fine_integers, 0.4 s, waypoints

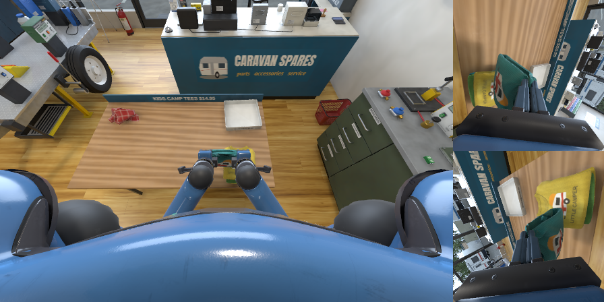R 402 -67 322, 71 1 -70, -70 -1 -71, 4. L 401 81 322, 71 1 -71, 71 1 71, 7. Base. Head 0 62. Camera 94 -2 935, 47 0 -88, 0 -100 0
40232,-6676,32170,-17696,17421,-7295,408,40148,8063,32151,17530,17731,7348,678,0,0,0,6,10825

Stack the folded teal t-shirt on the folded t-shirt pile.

40262,-6520,32185,-17751,17462,-7266,129,40170,8204,32160,17529,17765,7291,735,-2302,-5567,15,2,10825
